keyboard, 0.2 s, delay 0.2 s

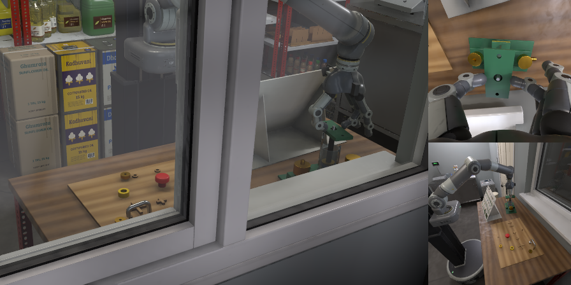R 377 645 1502, -4 100 -1, 94 4 35, 45, tips 0 -38 161, 30 95 176, 0 31 160, -30 94 176. Base. Camera 1641, 2 43 90, 100 -6 0

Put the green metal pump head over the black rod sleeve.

> a1 f11 w1 x15
